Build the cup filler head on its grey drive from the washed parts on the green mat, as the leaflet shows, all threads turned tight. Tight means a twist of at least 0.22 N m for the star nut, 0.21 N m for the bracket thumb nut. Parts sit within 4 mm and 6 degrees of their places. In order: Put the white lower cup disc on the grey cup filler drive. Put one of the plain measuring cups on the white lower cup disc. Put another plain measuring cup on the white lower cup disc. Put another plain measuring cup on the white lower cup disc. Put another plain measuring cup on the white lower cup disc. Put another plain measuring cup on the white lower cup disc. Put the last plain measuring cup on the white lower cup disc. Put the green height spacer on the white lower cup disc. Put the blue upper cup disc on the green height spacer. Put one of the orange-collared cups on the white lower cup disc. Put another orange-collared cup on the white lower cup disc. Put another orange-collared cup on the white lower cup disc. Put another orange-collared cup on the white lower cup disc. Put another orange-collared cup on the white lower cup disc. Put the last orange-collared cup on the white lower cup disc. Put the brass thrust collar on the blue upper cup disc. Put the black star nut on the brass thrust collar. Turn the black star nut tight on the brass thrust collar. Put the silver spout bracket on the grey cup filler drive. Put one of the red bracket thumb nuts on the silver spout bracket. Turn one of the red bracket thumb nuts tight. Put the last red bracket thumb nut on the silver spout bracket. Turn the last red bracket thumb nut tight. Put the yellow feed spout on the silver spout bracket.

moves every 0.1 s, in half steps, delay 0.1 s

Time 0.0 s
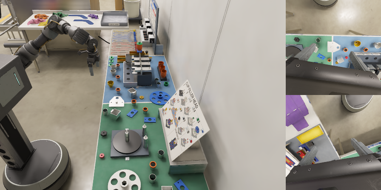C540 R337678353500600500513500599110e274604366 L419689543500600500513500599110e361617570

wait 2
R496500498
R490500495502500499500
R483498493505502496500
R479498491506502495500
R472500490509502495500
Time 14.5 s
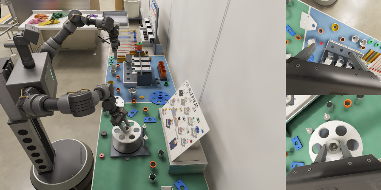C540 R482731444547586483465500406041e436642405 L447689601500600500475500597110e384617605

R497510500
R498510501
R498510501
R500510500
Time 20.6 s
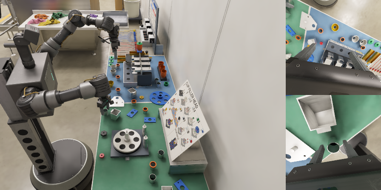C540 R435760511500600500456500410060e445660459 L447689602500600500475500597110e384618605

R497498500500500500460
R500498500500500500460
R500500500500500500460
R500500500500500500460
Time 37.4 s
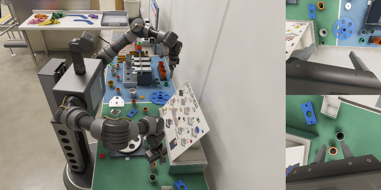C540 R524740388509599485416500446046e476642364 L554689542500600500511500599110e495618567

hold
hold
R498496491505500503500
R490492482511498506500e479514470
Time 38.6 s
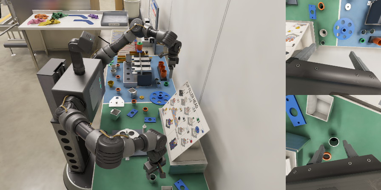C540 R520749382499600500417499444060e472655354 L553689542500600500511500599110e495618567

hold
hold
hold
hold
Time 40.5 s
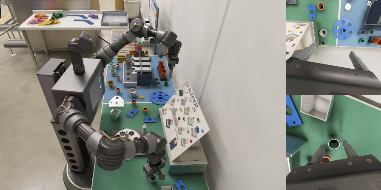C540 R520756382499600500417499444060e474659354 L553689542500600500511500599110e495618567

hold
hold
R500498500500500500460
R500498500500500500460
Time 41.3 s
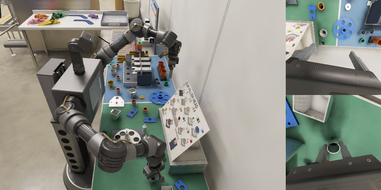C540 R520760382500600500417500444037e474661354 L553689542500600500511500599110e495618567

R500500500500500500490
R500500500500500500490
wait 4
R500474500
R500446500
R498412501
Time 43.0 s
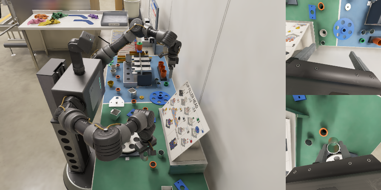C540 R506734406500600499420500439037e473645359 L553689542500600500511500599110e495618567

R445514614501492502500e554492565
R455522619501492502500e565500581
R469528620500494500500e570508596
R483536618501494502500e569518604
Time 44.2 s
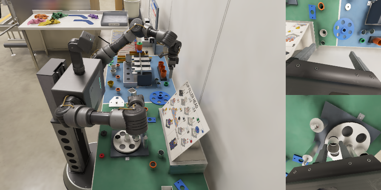C540 R496748446500600500425500433037e496652391 L553689542500600500511500599110e495618567

hold
R499504498
R502506499
R500508500
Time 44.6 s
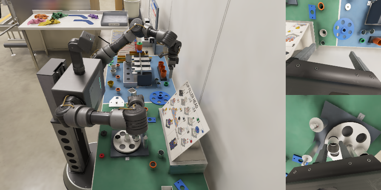C540 R496749446500600500425500433037e496653391 L553689542500600500511500599110e495618567

R500510500
R500512500
R500512500
R498512501
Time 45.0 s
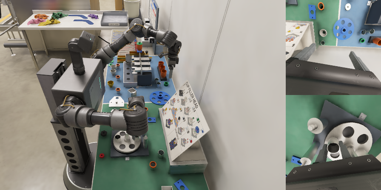C540 R496751446500600500425500433037e496654391 L553689542500600500511500599110e495618567

R500510500
R500504500
hold
hold
R500502500500500500510
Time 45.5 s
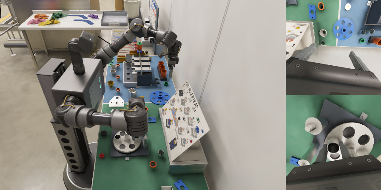C540 R496752446500600500425500433037e497656392 L553689542500600500511500599110e495618567

R500502500500500500509
hold
hold
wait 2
R500474500 L496512520501506502500e495500512
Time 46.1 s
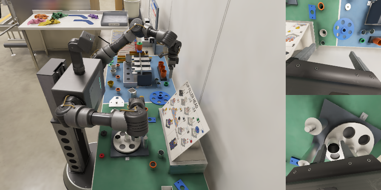C540 R496753446500600500425500433046e497656392 L553689542500600500511500599110e495618567

R500444497 L491530542501514504460e492500528
R499414487 L487550570501522507460e494508548
R496398471 L482562589499528508460e496518559
R494408439 L482568598502532509464
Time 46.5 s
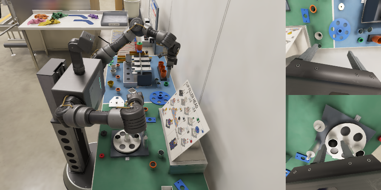C540 R496738443500600500425500434046e491644387 L551698554496600501524500597082e494619576

R492428406 L483570599502532509500e503536561
R491442383e415464393 L482570598505532509500e506542561
R491446380e405454405 L482570598505532509500
R491448386e401460416 L482570601505532509500
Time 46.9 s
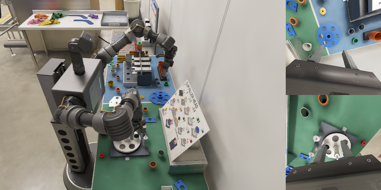C540 R494724422500600500425500434046e474635367 L548712574490599505546500589060e495627587

R489448393e405476424 L480572605505532509500
R492460414e423482445 L481572604507532508500
R496472437e445480471 L483572602507532508500
R499486469e472484490 L484572601508532506500
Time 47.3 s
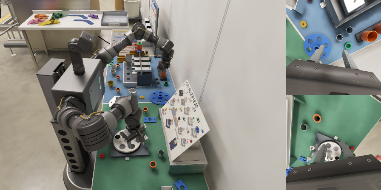C540 R493716405500600501425500433046e461631356 L544725592486599510563501578060e495634595

R501494489e490492498 L484574604508532506500
L486574597508532506500
L487574588507528505500
L492564560505520503500e498556531
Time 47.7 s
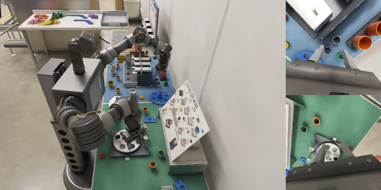C540 R493715403500600500425500433046e457629355 L540742615485597519580501560060e495649606

L495550534504512502500e498548523
L498526513
hold
L500500500
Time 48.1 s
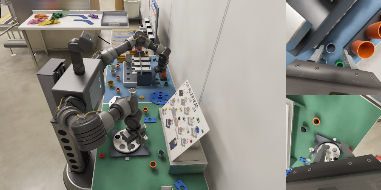C540 R493715403500600500425500433046e457629355 L540749619485597521583501556060e495655609

hold
L500500500
L497506500500500500490
L493520498
L490532498e496528514
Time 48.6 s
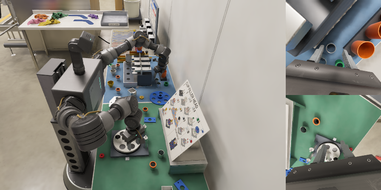C540 R493715403500600500425500433046e457629355 L539750619485596521583500556054e495656609

L492538497e498532513
L496538498e501530507
R500500500 L499534498e504524502
L500522500e503514500
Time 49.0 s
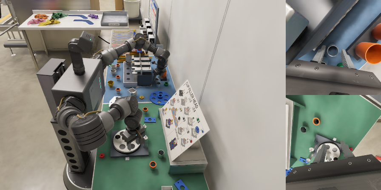C540 R493715403500600500425500433046e457629355 L538757619485596521583500556050e495662611

L500510500
hold
hold
L500500500500498500460
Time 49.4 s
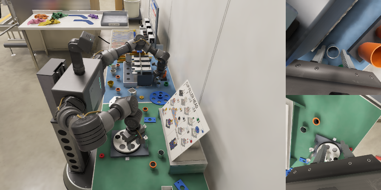C540 R493715403500600500425500433046e457629355 L538759619485597521583500556050e496663610

L500500500500498500460
L500500500500500500460
L500500500500500500462
hold
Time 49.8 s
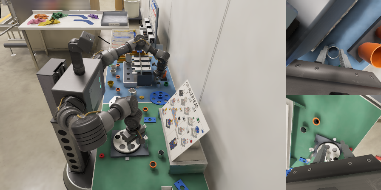C540 R493715403500600500425500433046e457629355 L538759619485596521582500557037e496663610

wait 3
L500472500
L500444497500502500500
L504416480499512498500
L510410457500524500500
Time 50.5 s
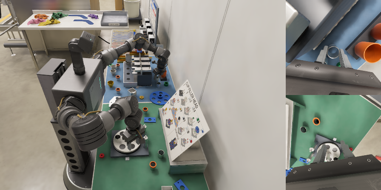C540 R493715403500600500425500433046e457629355 L538750618486597521584500554037e494657611

L522432422500544500500
L533468392501562502500e525462452
L534492378501570502500e532472443
L530496370500574500500e531474441
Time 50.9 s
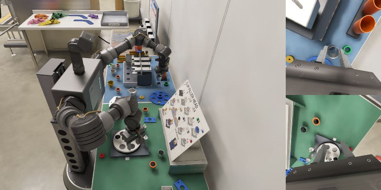C540 R493715403500600500425500433046e457629355 L544741599495596526598500519037e498649603

L516496369499574498500e523478451
L501496370499576498500e519478455
L481496371498576501500e514478458
L465498374498574501500e511478461
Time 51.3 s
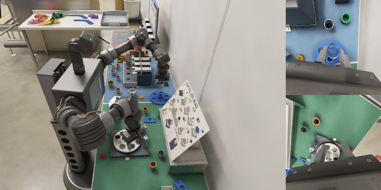C540 R493715403500600500425500433046e457629355 L546741575507596526596500473037e501646595

L452498378498572501500e511480461
L445498378498572501500e512480455
L442498381498572501500e513484451
L439498381500572500500e515484442
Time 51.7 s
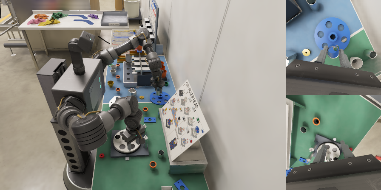C540 R493715403500600500425500433046e457629355 L535740548519597517566500425037e504641584

L439498381500572500500e516486433
L440500382498572501500e515488429
L440500382498570501500e514490424
L441498387498566501500e513492423
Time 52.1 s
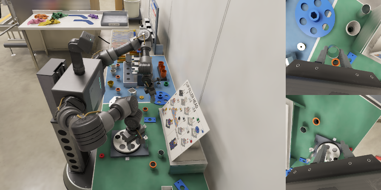C540 R493715403500600500425500433046e457629355 L523740524525597506521500402037e508638569

L451498407498554501500
L465498435500538500500
L482500468500520500500
hold
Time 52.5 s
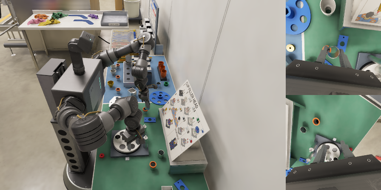C540 R493715402500600500425500433046e457629355 L515740510526597499493501400037e509637559

hold
hold
hold
B497500495
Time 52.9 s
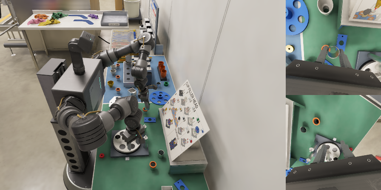C540 R493715403500600500425500433046e457629355 L515740509526597498491500400037e509638559

B489500481
L497498500 B478501462
R490496498 B472501449
R488496495 L490494495 B472502448
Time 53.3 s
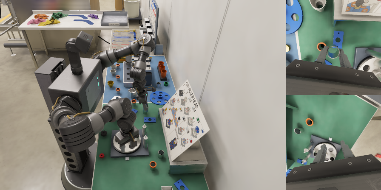C540 R477715396499600500420499440046e437629352 L509740500525597496483500401037e507638550

B478501459
R507502502 B488501477
L510504505
R512502505 L508504506
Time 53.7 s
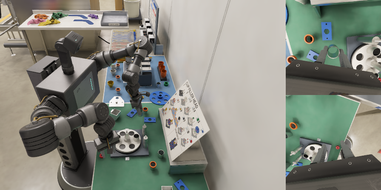C540 R463715390500600500415500447046e420629349 L503740491525597494475501403037e506638541

hold
hold
hold
hold
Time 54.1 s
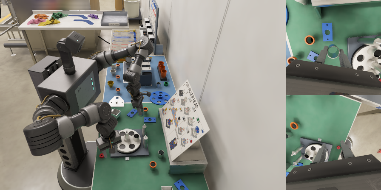C540 R463715391500600500415500447046e421629350 L503740492525597494475500403037e505638542

hold
hold
hold
hold
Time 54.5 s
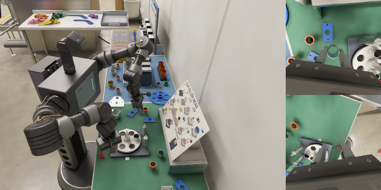C540 R464715391500600500415500447046e421629350 L503740492525597494475500403037e505638542

L493488485500510500500
L485482465500522500500
L472488434500540500500
L459502411500556500500
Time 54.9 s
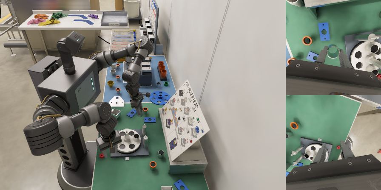C540 R464715391500600500415500447046e421629350 L500738486524597490461500408037e505636538

L453512397500564500500e496516432
L455520399498564501500e493520431
L456526406498560501500e496530435
L460530421497554500500e498536443
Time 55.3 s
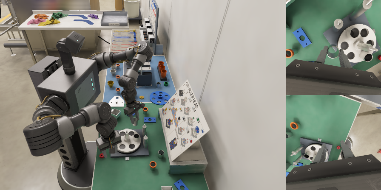C540 R464715391500600500415500447046e421629350 L491742465517597482425500433037e504641524

L473532444497538500500
L484530466500522500500
L494520487500508500500
hold
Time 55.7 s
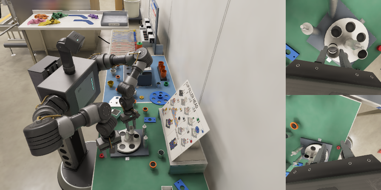C540 R464715391500600500415500447046e421629350 L487747457513597478414500448037e504646518

hold
L498498501
hold
L500500500
L501502502
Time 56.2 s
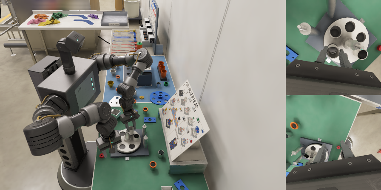C540 R464715391500600500415500447046e421629350 L487747457514597478414500449037e504647517

L501506502
L500508500
L500510500
L500512500
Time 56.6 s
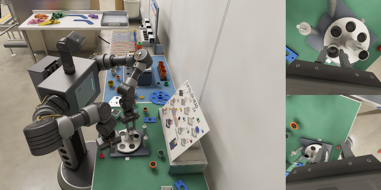C540 R464715391500600500415500447046e421629350 L487749457513597478414500448037e504648517

L500512500
L500512500
L500510500
hold
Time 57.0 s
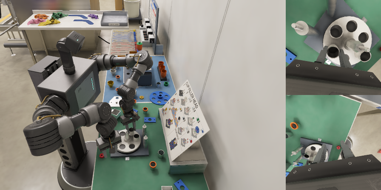C540 R464715391500600500415500447046e421629350 L487751457514597478414500448037e504650516

hold
L500500503500500500510
L500500503500502500509
hold
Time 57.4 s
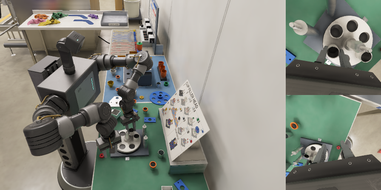C540 R464715391500600500415500447046e421629350 L487752457514597478414500449041e505651516

L500500500500500500500
hold
hold
L500474500
L501446504500498500514
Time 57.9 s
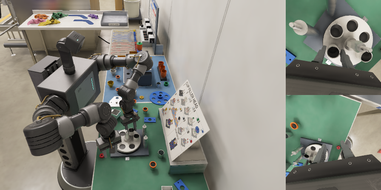C540 R464715391500600500415500447046e421629350 L487752457513597478414500449046e505651516

L509418519500490500500
L515412542500478500500
L530442577500460500500e495444571
L544482605500444500500e507474578
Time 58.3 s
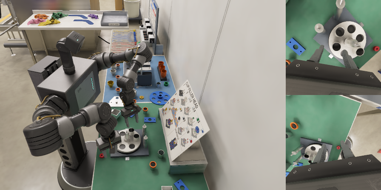C540 R464715391500600500415500447046e421629350 L490736463516596479420500440060e503640523

L552504621500436500500e512490585
L554508626501434502500e511494589
L551508625501436502500e506496590
L549508627500434500500
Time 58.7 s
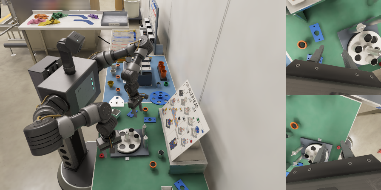C540 R464715391500600500415500447046e421629350 L500736487523597488454500411060e504636540

L548508625502434499500
L549508627502434499500
L549508624500436500500e489506594
L549508627500434500500
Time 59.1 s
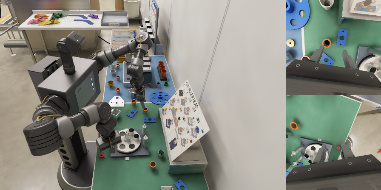C540 R464715391500600500415500447046e421629350 L510738513526597499498500400060e505637559

L546506627503434500500
L544506624503436500500
L545508625500434500500
L548508625500434500500e471520583
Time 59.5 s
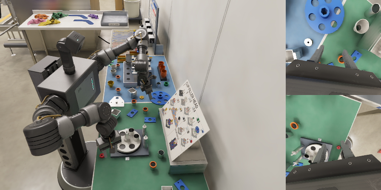C540 R464715391500600500415500447046e421629350 L520740542522597512548500413060e500641585

L547508624502436499500e471516570
L547506624502436499500e472516562
L542506622502436499500
L544506621500434500500
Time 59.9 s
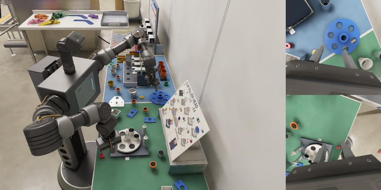C540 R464715391500600500415500447046e421629350 L528741564516597520579500438060e495644596

L544508624500434500500
L545508622502436499500
L544510621503436500500e498520513
L540512611503440500500
